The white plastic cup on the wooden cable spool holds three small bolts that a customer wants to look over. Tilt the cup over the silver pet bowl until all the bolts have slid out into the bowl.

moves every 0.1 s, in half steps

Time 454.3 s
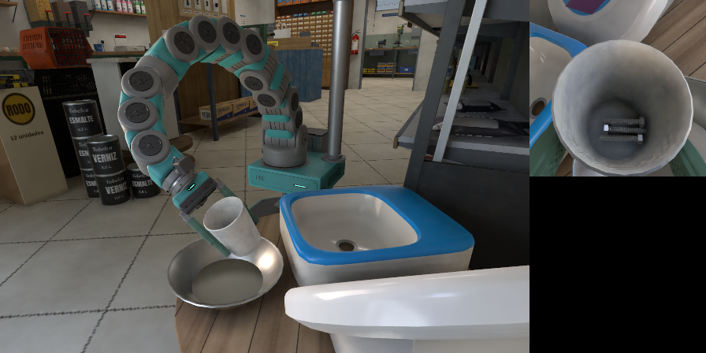C522 R486583373572562468434546440072e447497438

R504496500506506494500
R508496500513510486500
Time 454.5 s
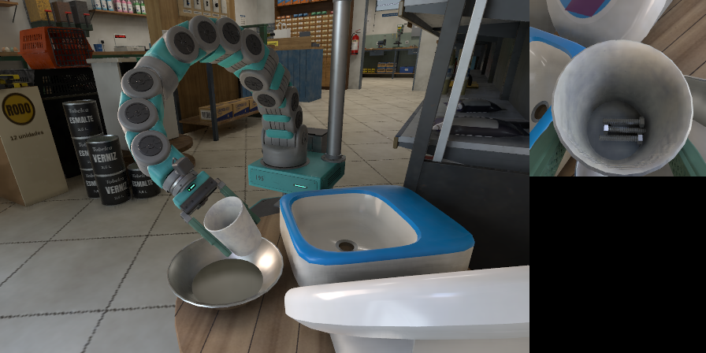C522 R487583373573560468434550444072e447497438

R510496500515512481500
R512494500519514477500
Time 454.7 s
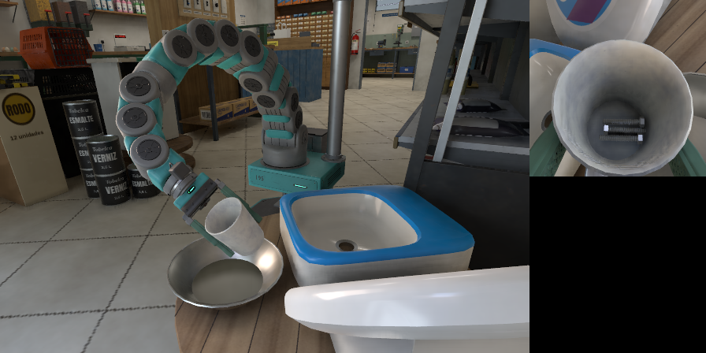C522 R488582373576556468436559450072e446499437

R512494500521516475500
R512494500521516475500
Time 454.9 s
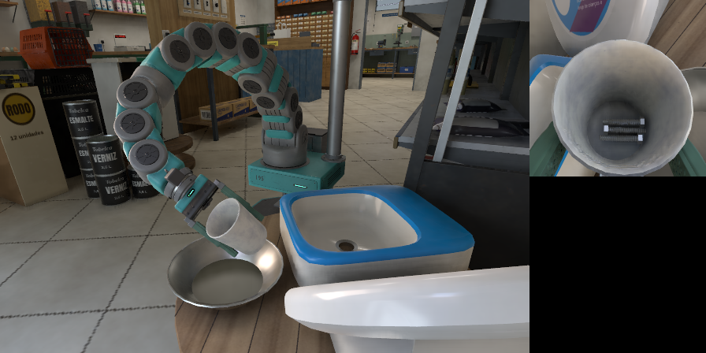C522 R489582373579553468438566457072e445501437

R512494500521516475500
R512494500521516475500
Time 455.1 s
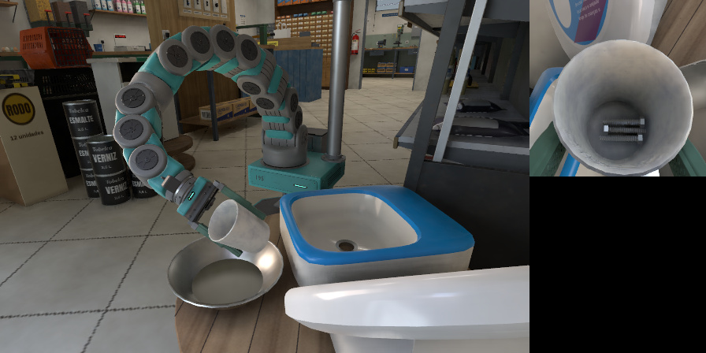C522 R491581373582546467444577469072e443503436

R512494500519516475500
R510492498519516475500
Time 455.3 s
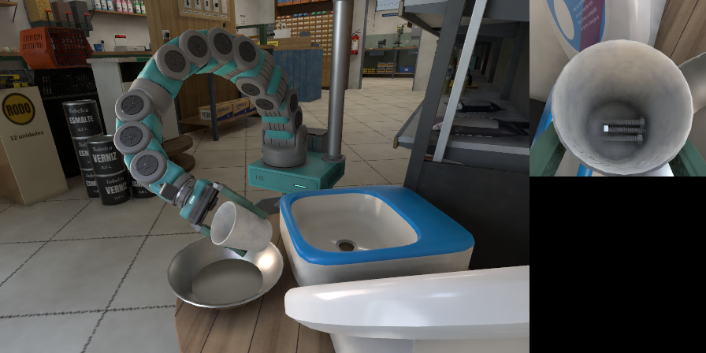C522 R492581373584542466449582476072e442506437

R510492498521516477500
R510494498521516477500
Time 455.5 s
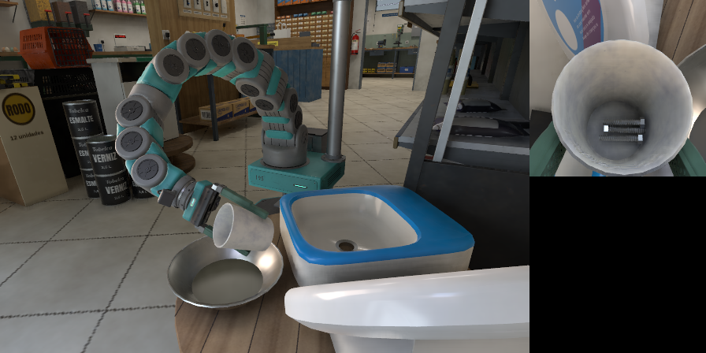C522 R493580372586536463457590489072e441508437

R510494500521516475500
R510494500521516475500
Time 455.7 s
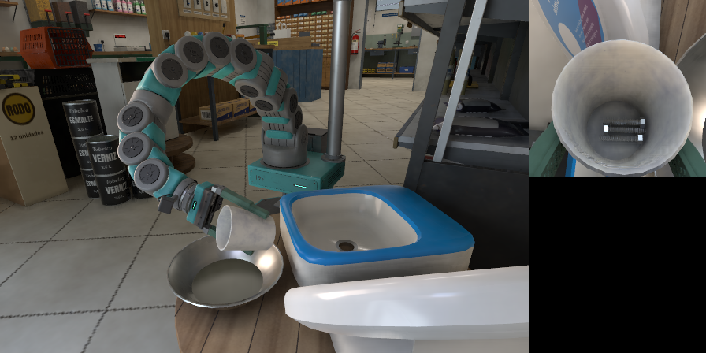C522 R494580372586531460466594498072e440510438

R508492500521516475500
R506494498521516475500
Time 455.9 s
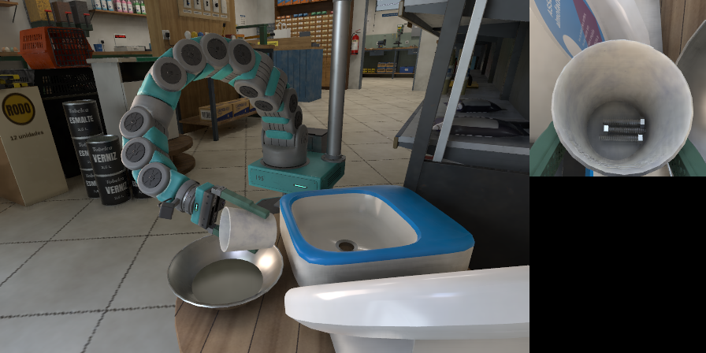C522 R495579372587526457475597508072e439512439

R506494498521516477500
R506496498521516477500
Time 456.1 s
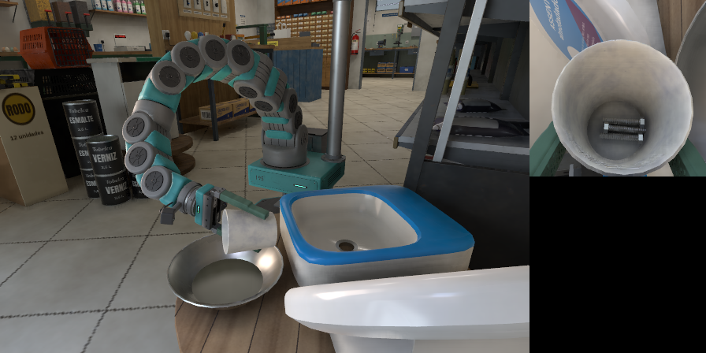C522 R496579371586522454485597517072e438514440

R506496498519516475500
R504496498519514475500
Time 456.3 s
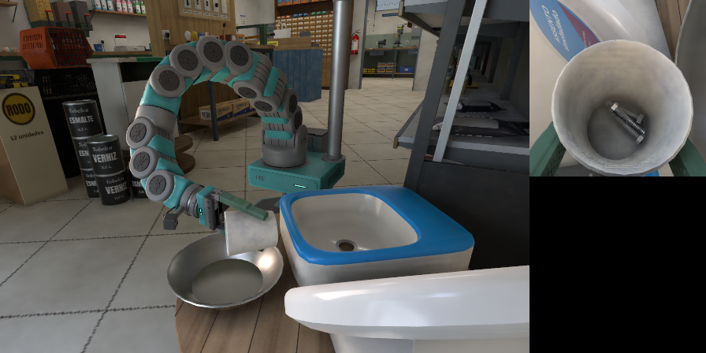C522 R497579371585517450496597525072e437517442

R502494498521514477500
R502496498521514479500
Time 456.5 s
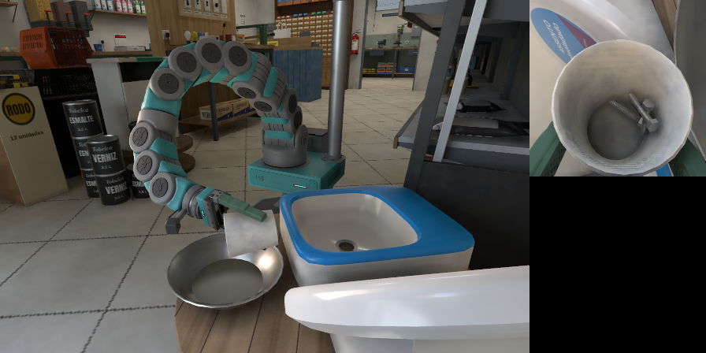C522 R497578371583514446506594533072e436519443

R502496500519514479500
R502496500517514481500
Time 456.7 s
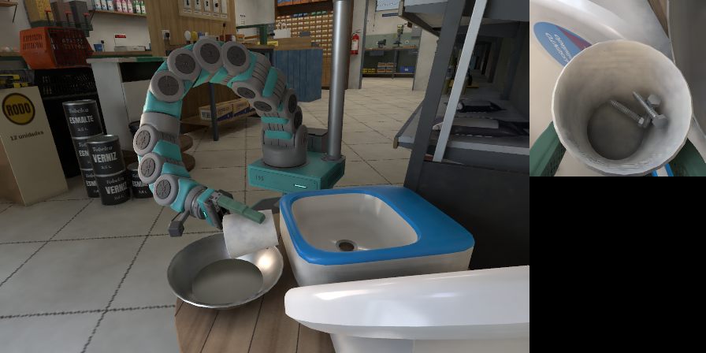C522 R497578370581511443515591539072e436520445

R502496500515512483500
R500496500513510484500
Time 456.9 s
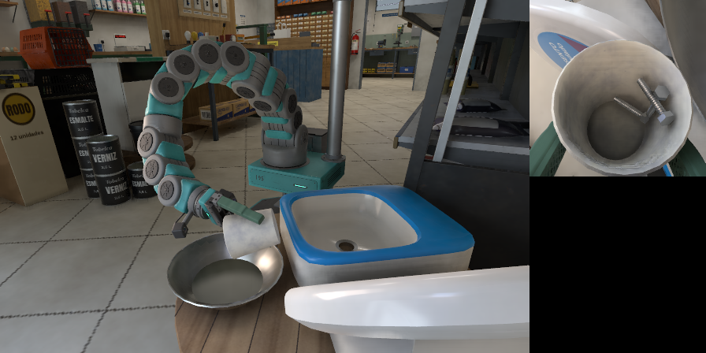C522 R497578370579509440523587543072e436521447

R498498500513510484500
R498498500513508486500
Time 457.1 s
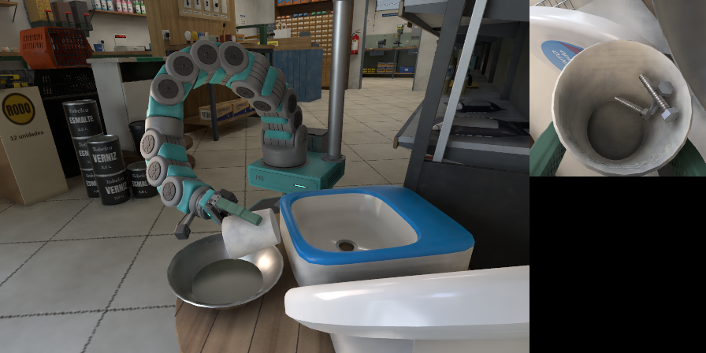C522 R497578370577507437530584546072e435523448

R500496498513508486500
R500496500511508486500
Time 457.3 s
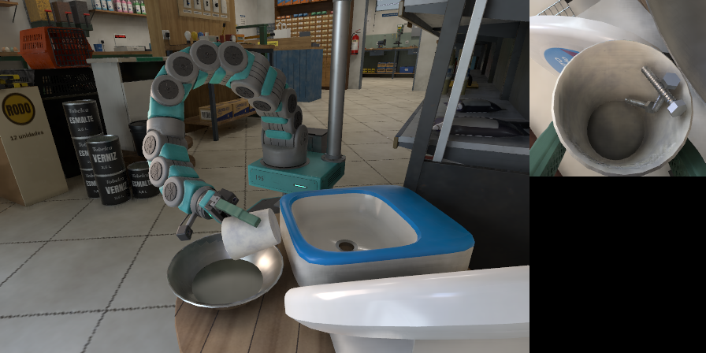C522 R497578370576506435535580549072e435523449

R500496500511508486500
R498496500511508486500
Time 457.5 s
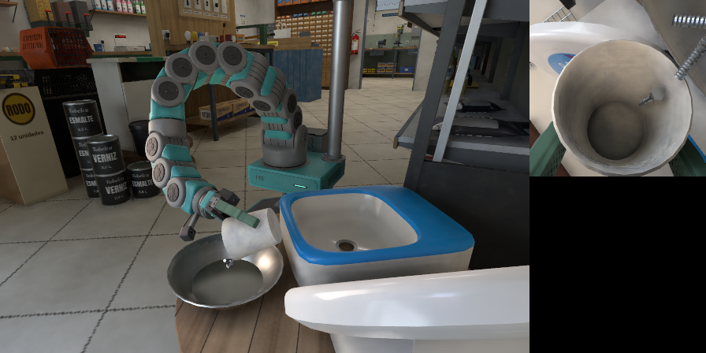C522 R497578370574505433541576551072e435524451

R498498500510508488500
R498498500512510488500
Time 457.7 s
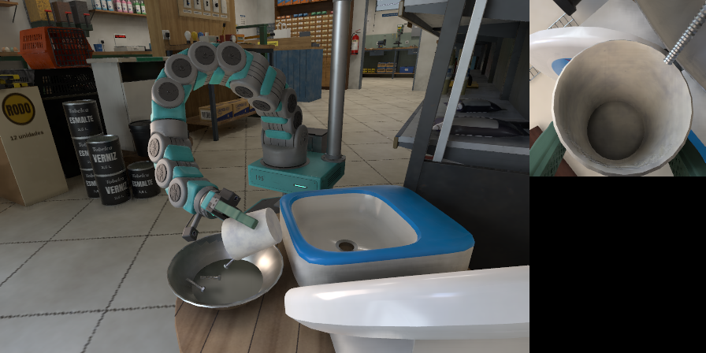C522 R497578370572504431546571552072e435525452

R498498500513510486500
R498498500511508486500
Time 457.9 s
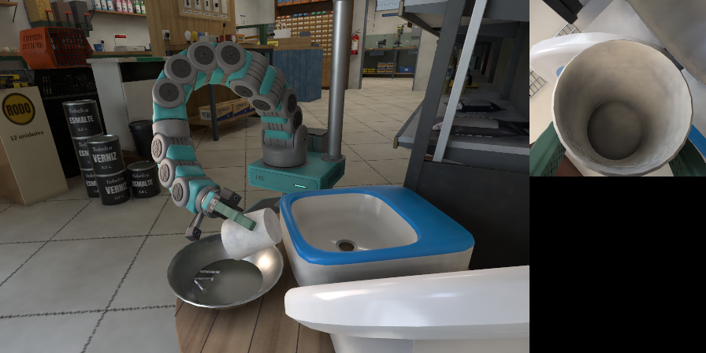C522 R497578370570504428551567553072e435526454

R500496500511508486500
R500496500510508488500
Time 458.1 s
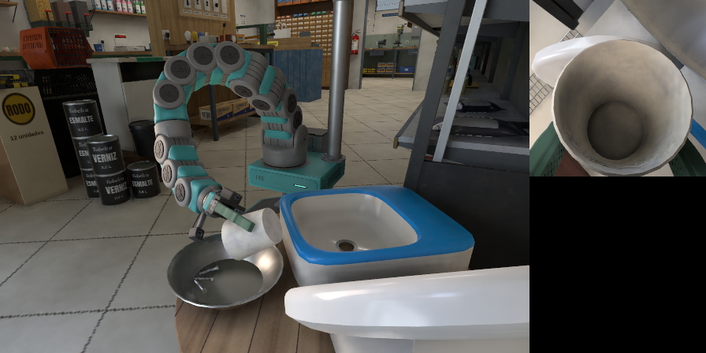C522 R497577369567503426558561554072e434526455

R498498500510506490500
R498498500508504492500
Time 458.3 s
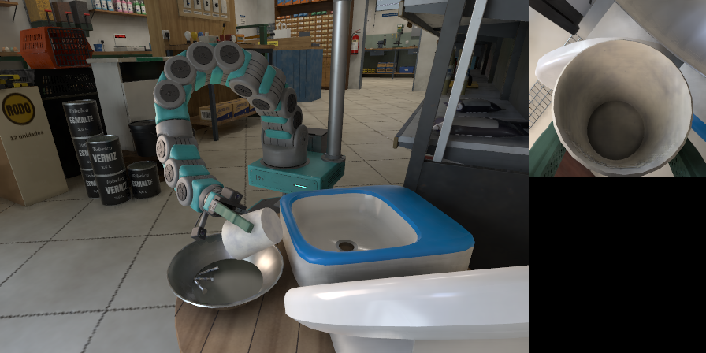C522 R496577369566504425561557556072e435527456

hold
R498498500500502498500
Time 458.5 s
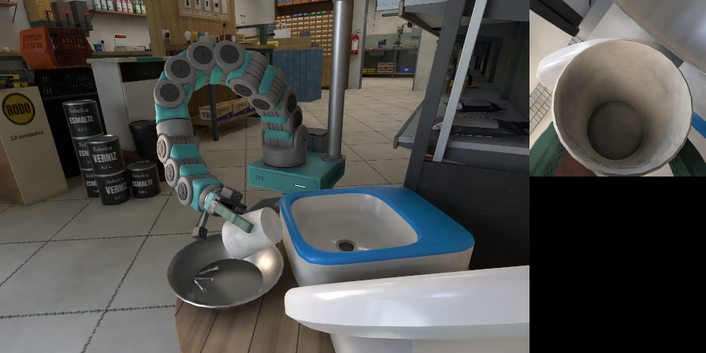C522 R496577369565504424562556556072e435527457

hold
hold
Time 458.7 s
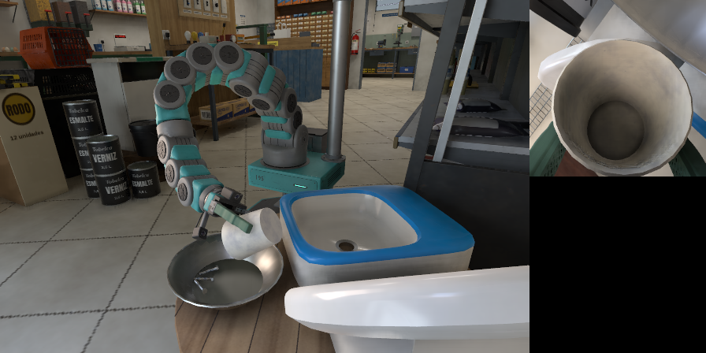C522 R496577369565503424562556555072e434527457

R502498502496496506500
R502498502490492512500
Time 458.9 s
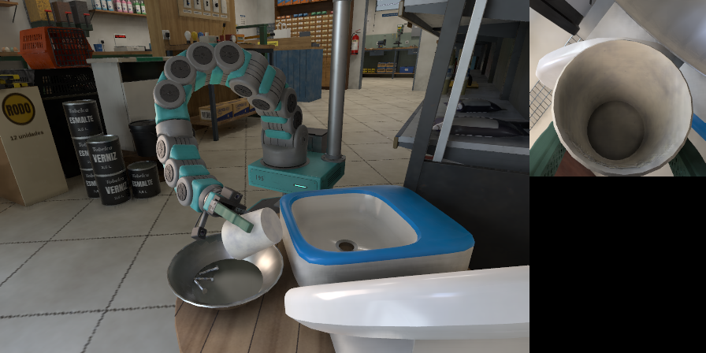C522 R496577369566503425559559555072e435527456

R502498504483488517500
R504498508479486523500
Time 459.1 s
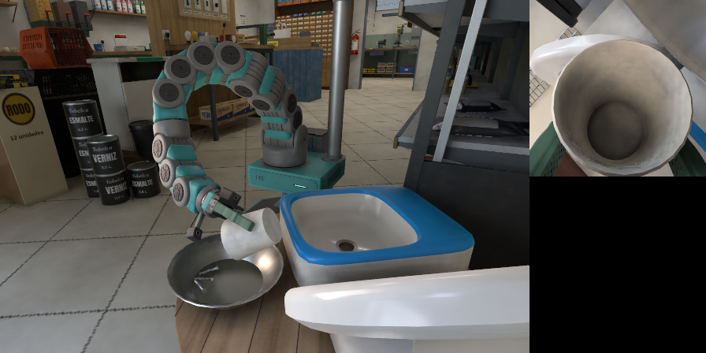C522 R496578370570504428552567554072e434526454

R504498510477484525500
R504500510479484525500
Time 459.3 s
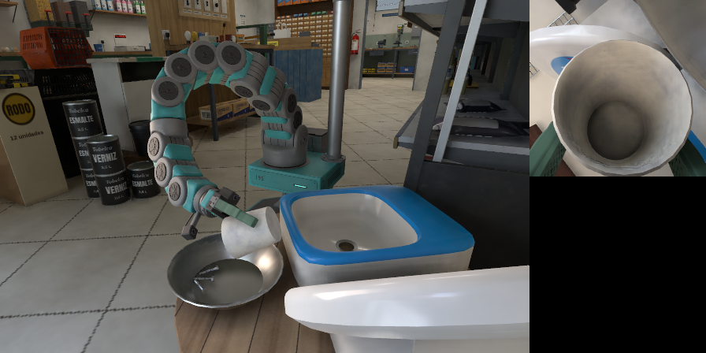C522 R497578371574505433541576551072e434524452

R502500512479484525500
R499498514477484525500
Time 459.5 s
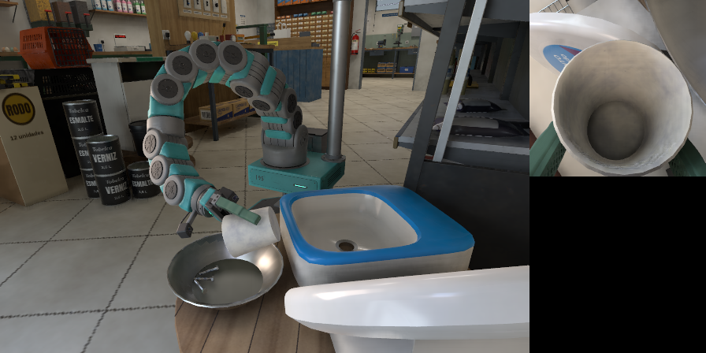C522 R497578372576507436533581548072e434523451

R499500516477482525500
R501500518477482525500
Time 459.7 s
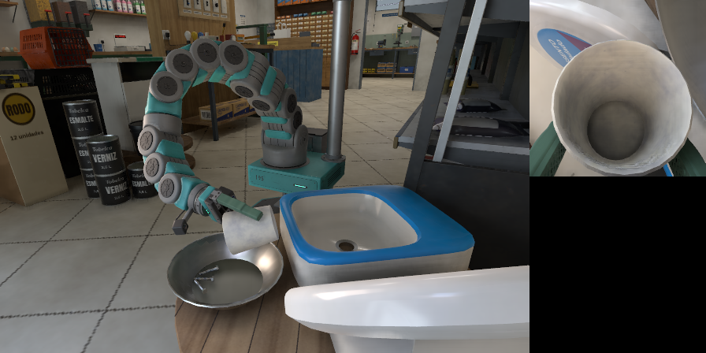C522 R497578374581510442519589541072e434521449

R501500520477484525500
R499500522479484525500
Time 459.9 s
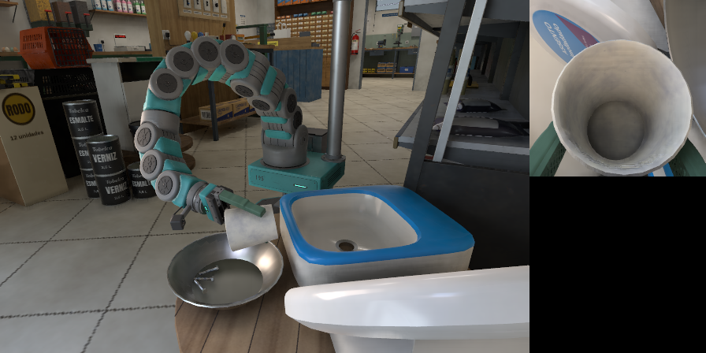C522 R497578375582512444510593535072e434519449

R497500524479484525500
R497500524477482525500
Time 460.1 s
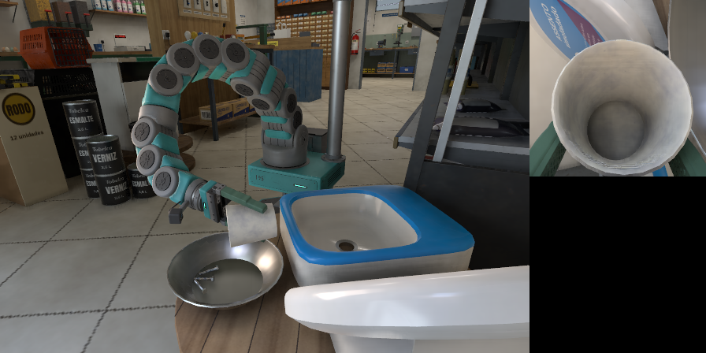C522 R497578379585517449496596526072e435517449

R497500526477482525500
R497502528479484525500
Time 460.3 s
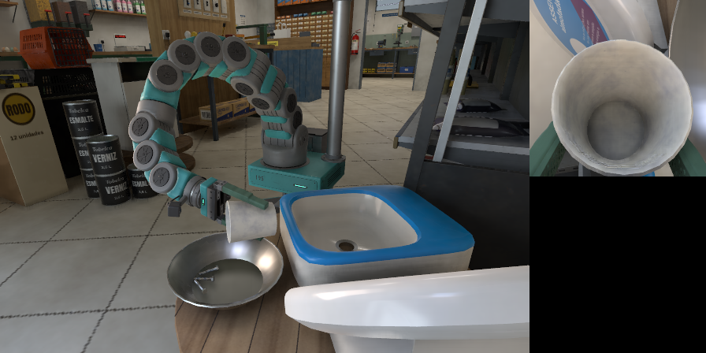C522 R496579381586521453485597517072e435514449

R497500528479484525500
R497500530479482525500
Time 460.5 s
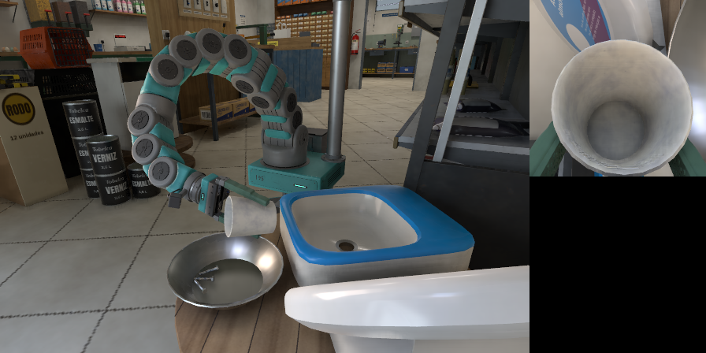C522 R496579384586526457475596508072e435511450

R497502530479482525500
R497502530479482523500
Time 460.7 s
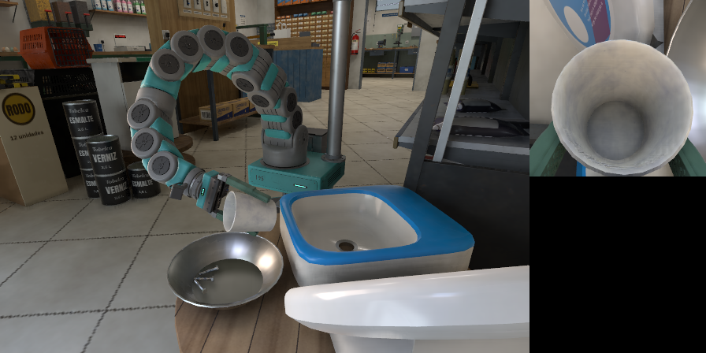C522 R495579388586531460465594498072e436508451

R497502532477482525500
R495502532477484525500
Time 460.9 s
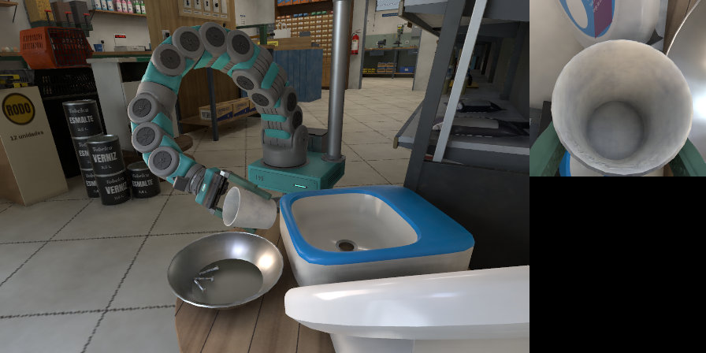C522 R495580391586536463457589487072e436505452

R493502532479484525500
R493504532479482527500
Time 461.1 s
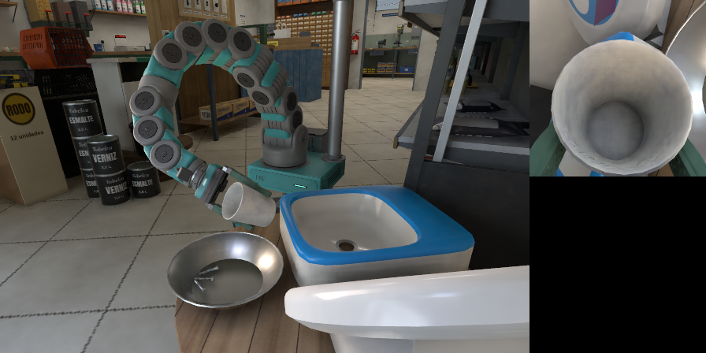C522 R494580395584541465450583478072e437502455

R493502532479482527500e507474524
R493500532479482525500e507476528
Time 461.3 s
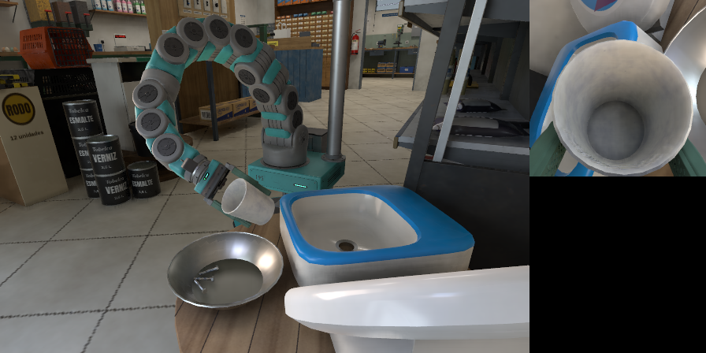C522 R494580398582547467443576467072e438499458

R493502532479482525500e511474524
R493504532479484525500e513474525
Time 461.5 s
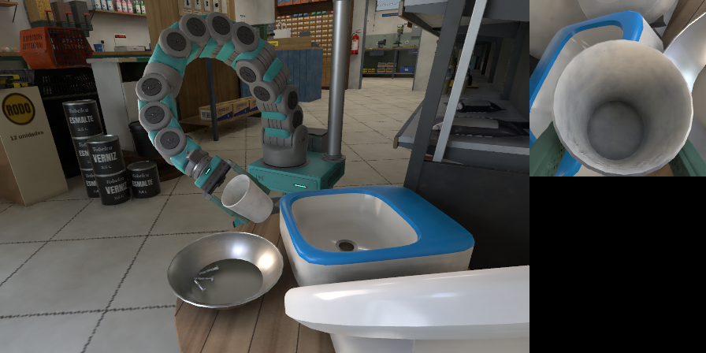C522 R493581401579552468439567458072e439497461

R495504532479484525500
R495504532479482525500
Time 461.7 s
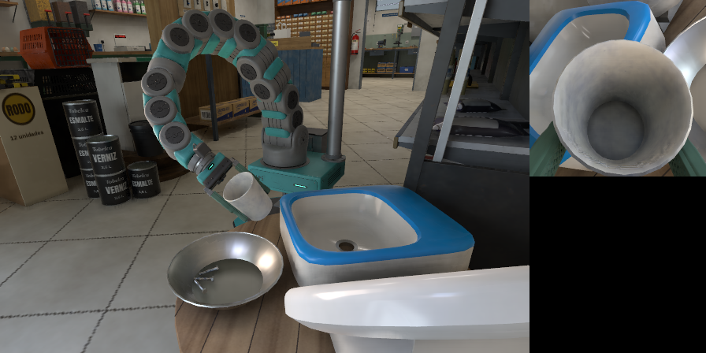C522 R492582405576557468436557449072e441494464

R491506530477482525500
R491508528477482525500
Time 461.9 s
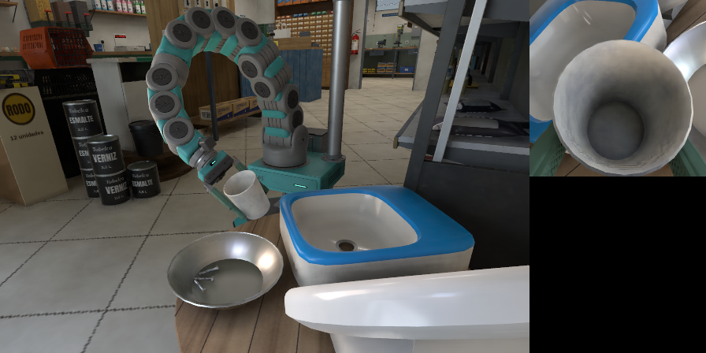C522 R491582407573560468434548442072e442492468

R495508530479484525500
R493510528479484527500
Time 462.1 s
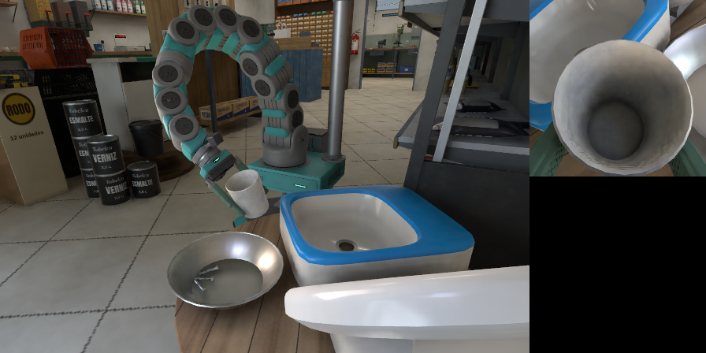C522 R491584411568566467434533432072e443490471

R491512526479482525500
R493522524479482525500
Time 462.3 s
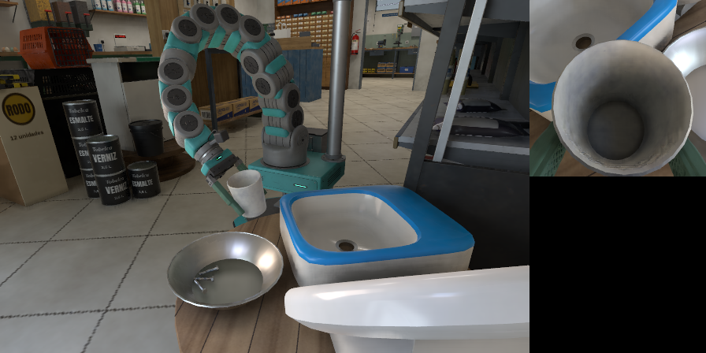C522 R490586414563569466437521426072e444489475

R495536522479484525500
R491548518481486525500
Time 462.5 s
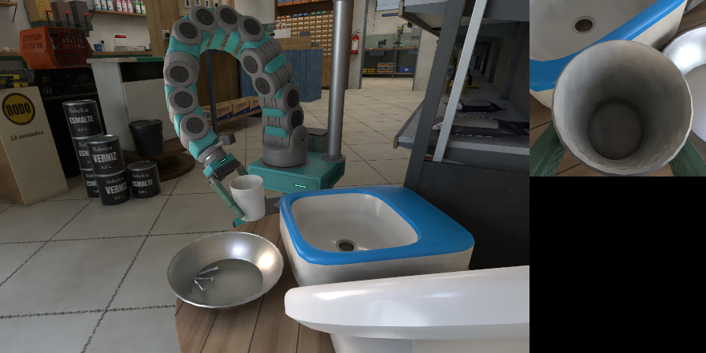C522 R489590416559572463440509421072e444491478

R495558514487488518500
R498564508492492512500
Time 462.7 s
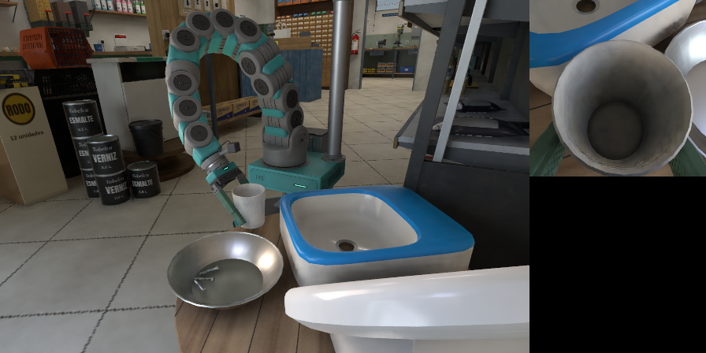C522 R489597417557574463443502418072e442495479

R498554504
R500536502
